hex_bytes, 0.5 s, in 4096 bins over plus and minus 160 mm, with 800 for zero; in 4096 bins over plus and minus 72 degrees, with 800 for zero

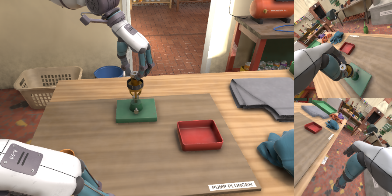R -135 365 195, 0 100 0, 100 0 3, 119, tips 21 -14 152, 30 130 154, 6 130 155. L -44 393 697, -1 100 0, -91 -1 42, 23, tips 22 -36 153, 34 -78 154, 9 -80 155. Camera 581, 0 58 81, 100 0 0

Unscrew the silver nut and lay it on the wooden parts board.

8018008008008008000008008008008008008008008008007F68037FE7F87F63AAEF5800800800800800800800800800
